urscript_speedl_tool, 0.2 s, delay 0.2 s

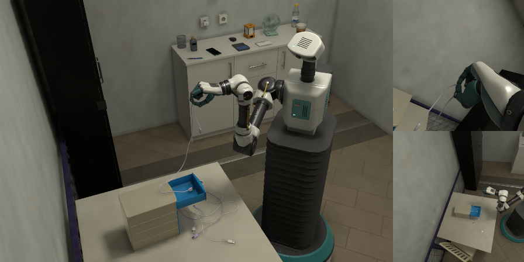R -58 843 1409, -75 65 -16, -61 -76 -22, 0, tips 17 41 106, 19 54 108, 6 44 66, -10 42 59, -21 40 54. Camera 1415, -3 57 82, 100 5 0

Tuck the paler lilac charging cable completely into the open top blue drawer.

speedl(in_tool([-0.123, -0.209, 0.030, 0.36, -0.32, 0.11]), a=5)
rq_move(255)
set_thumb([-0.001, 0.005, -0.005])
set_index([0.000, 0.000, 0.000])
set_middle([0.000, 0.000, 0.000])
set_ring([0.000, 0.000, 0.000])
set_little([0.000, 0.000, 0.000])
